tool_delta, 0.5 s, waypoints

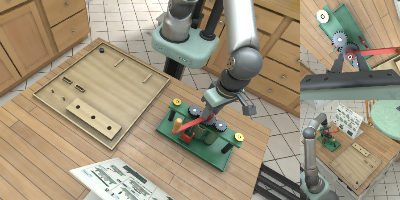R 258 537 351, -1 100 0, -89 -1 -46, 35. Base. Camera 718, 8 81 58, 99 -10 0

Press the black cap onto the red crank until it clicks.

R427523458500500500500 B500500500
